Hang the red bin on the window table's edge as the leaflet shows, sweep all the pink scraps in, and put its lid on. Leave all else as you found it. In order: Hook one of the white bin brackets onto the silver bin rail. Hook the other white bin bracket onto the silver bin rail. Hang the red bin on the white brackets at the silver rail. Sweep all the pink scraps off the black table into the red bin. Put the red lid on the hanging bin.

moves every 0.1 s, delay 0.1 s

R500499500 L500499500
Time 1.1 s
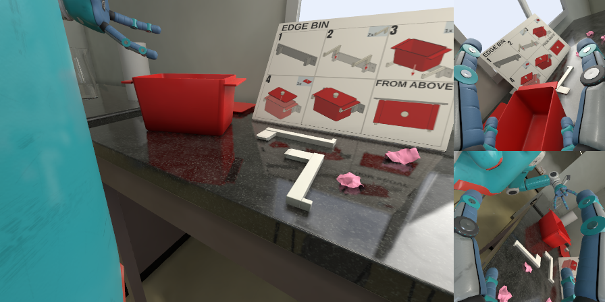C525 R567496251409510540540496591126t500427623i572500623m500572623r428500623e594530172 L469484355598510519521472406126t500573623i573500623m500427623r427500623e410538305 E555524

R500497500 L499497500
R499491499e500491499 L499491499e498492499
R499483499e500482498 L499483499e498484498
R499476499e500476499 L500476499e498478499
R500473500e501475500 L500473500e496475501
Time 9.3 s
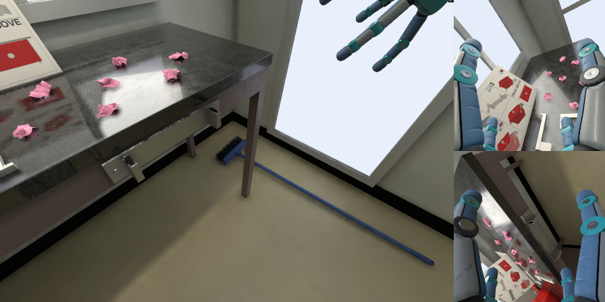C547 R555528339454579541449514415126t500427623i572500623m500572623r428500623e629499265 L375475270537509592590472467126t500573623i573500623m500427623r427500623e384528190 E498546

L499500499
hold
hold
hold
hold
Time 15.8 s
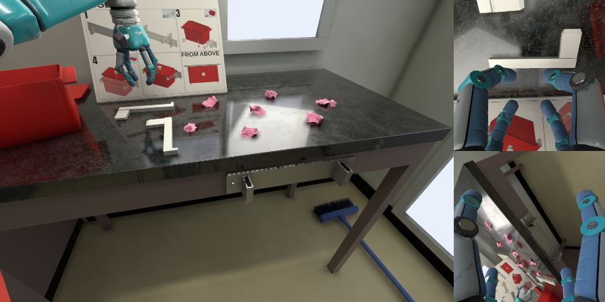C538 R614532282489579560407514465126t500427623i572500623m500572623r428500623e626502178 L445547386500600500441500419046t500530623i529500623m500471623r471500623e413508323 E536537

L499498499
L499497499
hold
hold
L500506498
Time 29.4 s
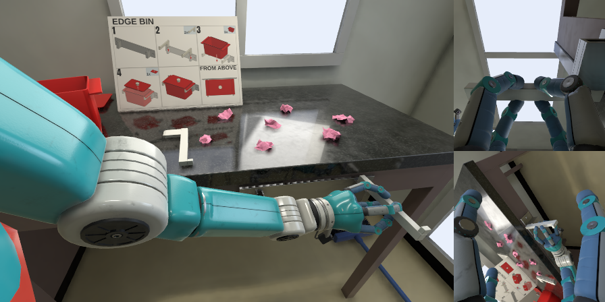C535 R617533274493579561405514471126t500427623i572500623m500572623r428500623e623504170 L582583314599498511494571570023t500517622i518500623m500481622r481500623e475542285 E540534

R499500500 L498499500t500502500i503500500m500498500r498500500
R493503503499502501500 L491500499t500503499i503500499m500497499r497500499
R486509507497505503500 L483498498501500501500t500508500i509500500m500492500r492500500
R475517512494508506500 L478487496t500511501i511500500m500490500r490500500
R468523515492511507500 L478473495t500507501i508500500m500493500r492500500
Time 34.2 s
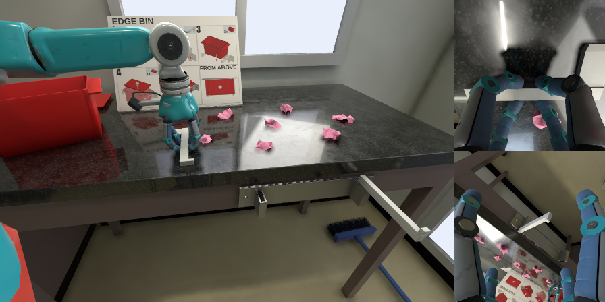C535 R603544281493585552401500487126t500427623i572500623m500572623r428500623e618511182 L477568349500600500420500560023t500518622i518500622m500481622r482500622e410512322 E540534

L499497499i467500474m500533475
L499493499r534500473
L500486499
L500475500
L500468500
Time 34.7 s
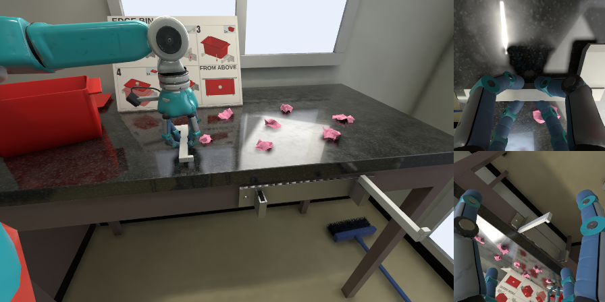C535 R603544281493585552401500487126t500427623i572500623m500572623r428500623e618511182 L477564349500600500420500560022t500517621i518500622m500481622r482500622e410511323 E540534

L499472499
L499481499
L500490499
hold
L499498500
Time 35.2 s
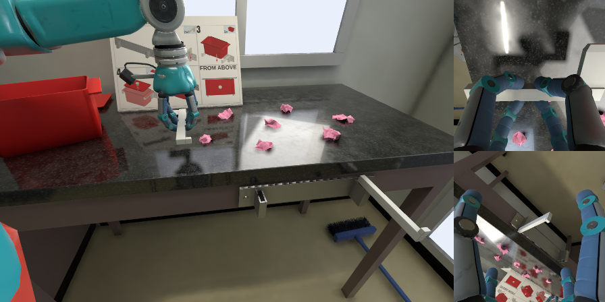C535 R603544281493585552401500487126t500427623i572500623m500572623r428500623e618511182 L477554349500600500420500560022t500517621i518500622m500481622r482500622e409506325 E540534

hold
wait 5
L507498491503502494500
L517497481505505486500
R499498499 L527496470508509477500e483516481
L535496462510511470500
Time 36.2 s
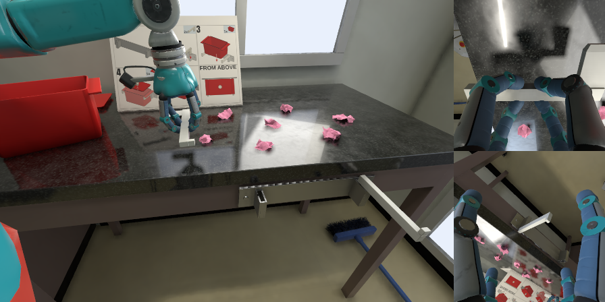C535 R603544281493585552401500487126t500427623i572500623m500572623r428500623e618511182 L482554344514599505424508564022t500517621i518500622m500481622r482500622e404509321 E540534

L539494459511511466500
L538492461512511465500
L536490463512511465500
L534489464511510465500e489533454
L533491466509509464500e494532454
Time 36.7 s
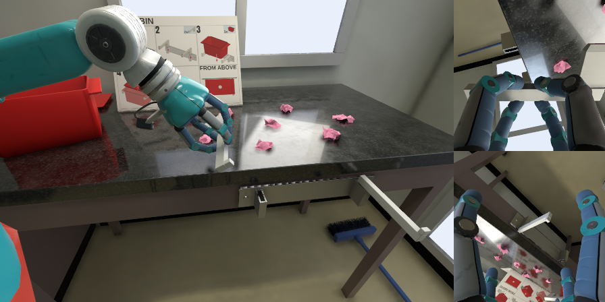C535 R603544281493585552401500487126t500427623i572500623m500572623r428500623e618511182 L504550324571569514453533582022t500517621i518500622m500481622r482500622e396525301 E540534

L533495466506508464500
L530502467499505466500
L526509469492502468500
L519519474485498471500
L512527479480494476500m500534474
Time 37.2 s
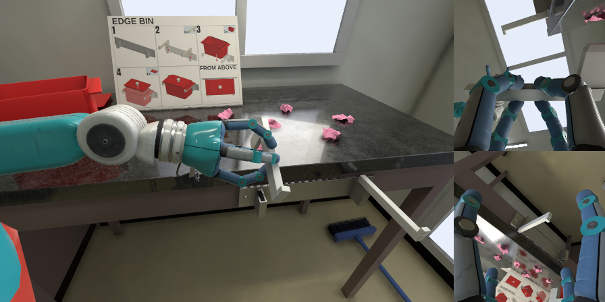C535 R603544281493585552401500487126t500427623i572500623m500572623r428500623e618511182 L520549307598519508484550585022t500517621i518500622m500481622r482500622e397533290 E540534

L506531490484495485500
L502531501492498492500
L500527507
L499520507
L499510504
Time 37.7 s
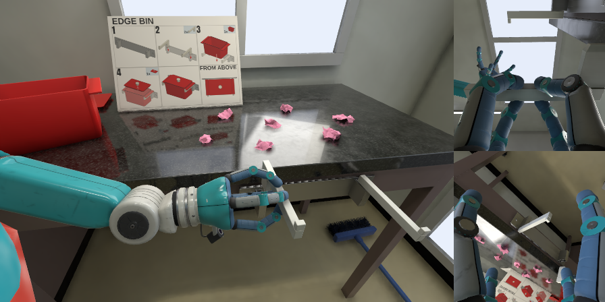C535 R603544281493585552401500487126t500427623i572500623m500572623r428500623e618511182 L523566304599496512494570571022t500517621i518500622m500481622r482500622e406535297 E540534

L499503501
L500499500
hold
hold
hold
L499499500
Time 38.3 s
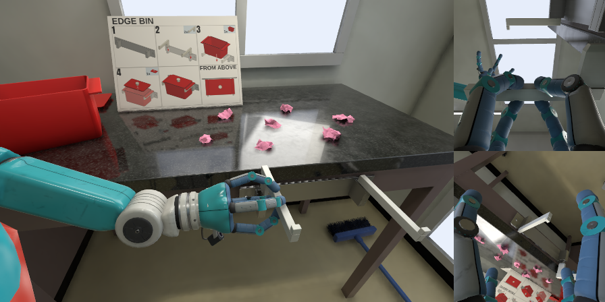C535 R603544281493585552401500487126t500427623i572500623m500572623r428500623e618511182 L523568305599497512494570571022t500517621i518500622m500481622r482500622e406535298 E540534

L499500501499499500500
L499501501
L499502502
L499503502
L499503501
L499503500
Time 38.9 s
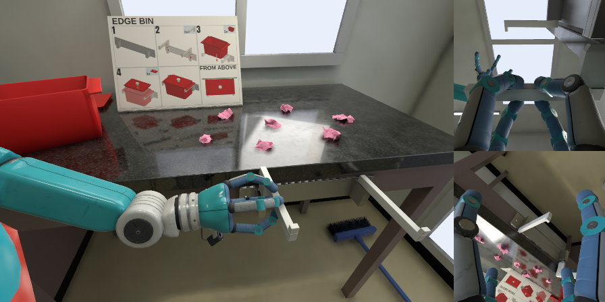C535 R603544281493585552401500487126t500427623i572500623m500572623r428500623e618511182 L522570306599497513493570571022t500517621i518500622m500481622r482500622e407535298 E540534

L499503500
L500504500
L500504500t500478486
L500503500
L499502499
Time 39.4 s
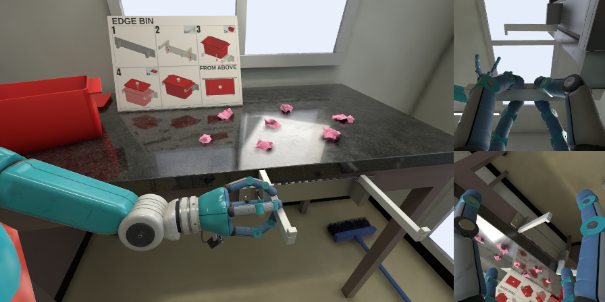C535 R603544281493585552401500487126t500427623i572500623m500572623r428500623e618511182 L522573306599497513493570571022t500517621i518500622m500481622r482500622e408536298 E540534

L500502499
hold
hold
L499502500499500500500
L499506500
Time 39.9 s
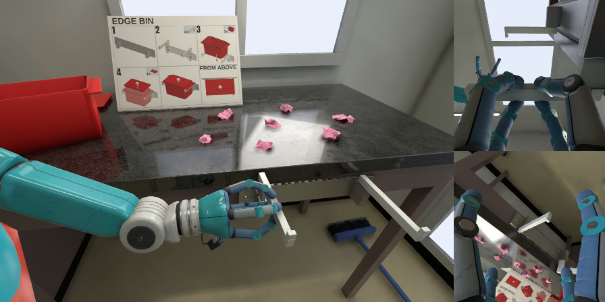C535 R603544281493585552401500487126t500427623i572500623m500572623r428500623e618511182 L522574306599497513493570571022t500517621i518500622m500481622r482500622e409536298 E540534

L500511500
L500514500499500499500
L500513500
L499511500
L499508500
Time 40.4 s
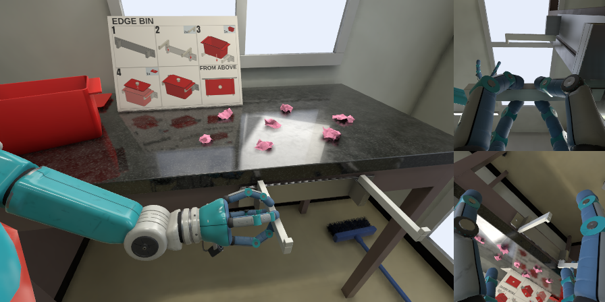C535 R603544281493585552401500487126t500427623i572500623m500572623r428500623e618511182 L522580306599496513494572570022t500517621i518500622m500481622r482500622e412538298 E540534

L500506500
hold
hold
hold
Lt500489494i481500489m500520489r520500489
L499499500t500499500i499500500m500501500r501500500
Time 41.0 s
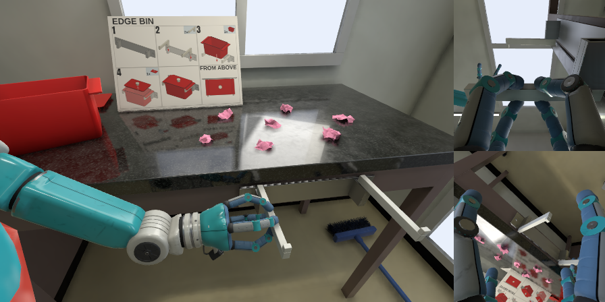C535 R603544281493585552401500487126t500427623i572500623m500572623r428500623e618511182 L522582306599496513494571570022t500517621i518500622m500481622r482500622e413539298 E540534

Lt500501500i501500500m500499500r499500500e501498504
L498498500t500502500i503500500m500497500r498500500
L492499499500500500500t500503499i503500499m500497499r497500499
L485498498t500499499i499500499m500501499r501500499
L479488496501500500500t500501500i501500500m500499500r500500499
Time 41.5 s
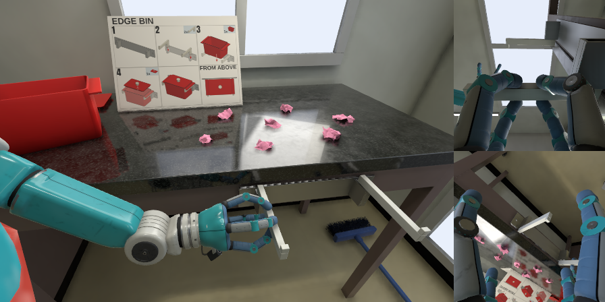C535 R603544281493585552401500487126t500427623i572500623m500572623r428500623e618511182 L521583306599496513493571570029t500520622i521500622m500478622r478500623e412538299 E540534

L478475494i502500501r498500501
L483459493t500503501i503500501m500498501r497500501
L487446495498500501500t500503501i503500501m500498501
L483446503492500507500t500503501
L477454509486499511500r499500500e461465497
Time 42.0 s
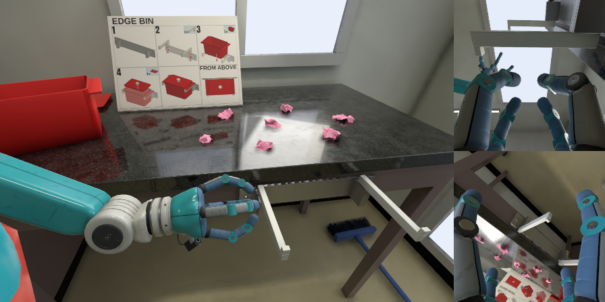C535 R603544281493585552401500487126t500427623i572500623m500572623r428500623e618511182 L511564304599499514491573568033t500523622i523500623m500477623r476500623e393526297 E540534

L478467510485499511500i501500500m500499500
L481480510487499510500
L483486510488498509500
L483487510489498508500
L479485511487497509500
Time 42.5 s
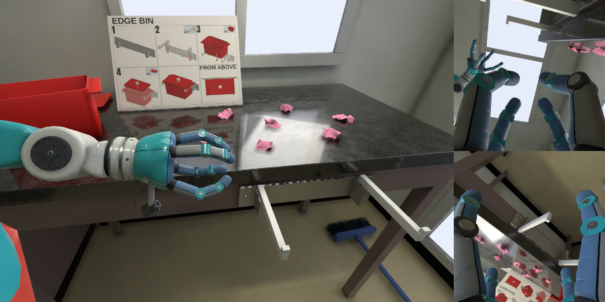C535 R603544281493585552401500487126t500427623i572500623m500572623r428500623e618511182 L500552309597521514475583550035t500524623i524500623m500476623r476500623e381517291 E540534

L467481519482494513500
L454478526478491517500
L449477528477490517500e474449505
L448477527478488515500
L447478525479487513500
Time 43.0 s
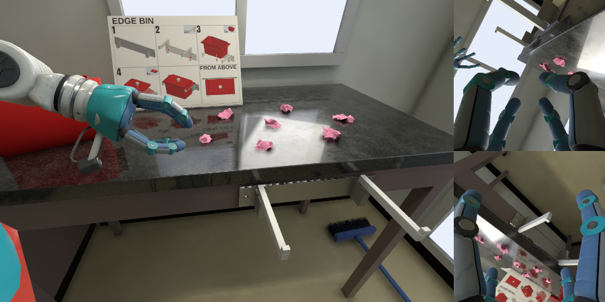C535 R603544281493585552401500487126t500427623i572500623m500572623r428500623e618511182 L478542322585552512447584510035t500524623i524500623m500476623r476500623e368500281 E540534

L447479524481486512500
L446480523482485511500e490475485
L445481522483484509500e494501478
L443482521485482508500e497513477
L442484519486481507500e501519482
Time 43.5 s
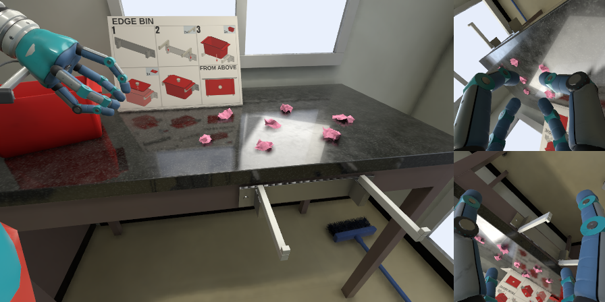C535 R603544281493585552401500487126t500427623i572500623m500572623r428500623e618511182 L451533333570571511434569470035t500524623i524500623m500476623r476500623e364489275 E540534

L441487517487479506500e500513483
L440489516489477505500e501512485
L440491513492475503500e502514482
L439494511494472501500e503517479
L439498508497469498500e505520473
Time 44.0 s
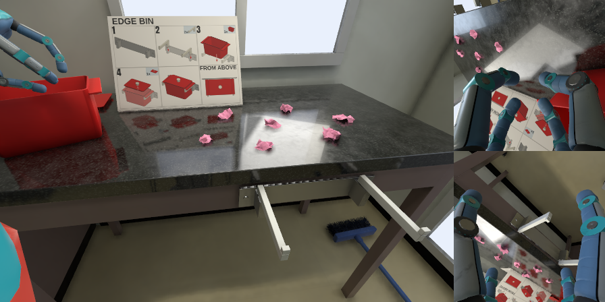C535 R603544281493585552401500487126t500427623i572500623m500572623r428500623e618511182 L416526343555580522453552429035t500524623i524500623m500476623r476500623e364498263 E540534

L443501506500468495500e508524472
L456502503501474495500e507519477
L471502502501482497500
L486501501501491499500
hold
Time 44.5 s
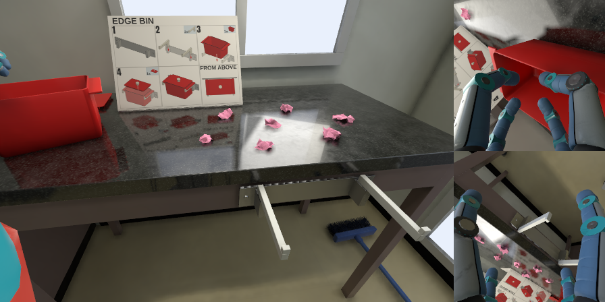C535 R603544281493585552401500487126t500427623i572500623m500572623r428500623e619511182 L393527346546578543491553415035t500524623i524500623m500476623r476500623e367506253 E540534

hold
hold
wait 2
L501498500
hold
hold
